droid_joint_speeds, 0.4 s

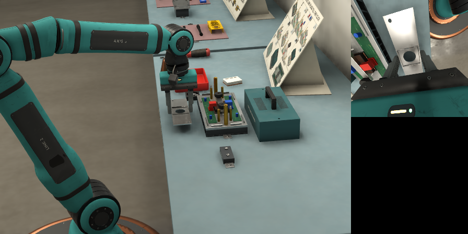R joints -4 -26 130 0 77 -66, 381 20 39, 0 0 -100, -94 35 0, 55. Base. Camera -268 -1447 782, 36 83 -43, 91 -42 -5

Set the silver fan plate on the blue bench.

[0.00, 0.02, 0.07, 0.00, -0.08, 0.00, 0.59, 0.000, 0.000, 0.000]
